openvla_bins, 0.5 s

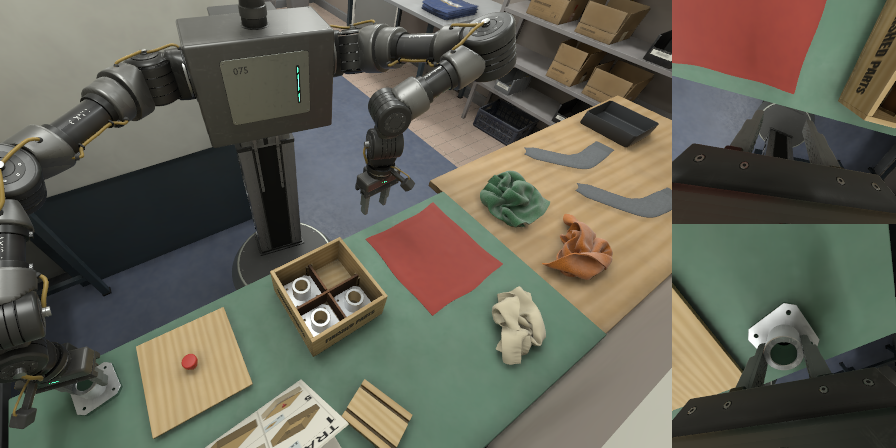R -521 335 687, -4 63 77, -95 21 -22, 44. L 106 -54 916, -3 64 77, -82 42 -38, 55. Base. Camera 1639, 4 -64 -77

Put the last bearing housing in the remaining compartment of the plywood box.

149 103 115 128 129 129 79 128 128 128 128 128 128 128 128 128 128
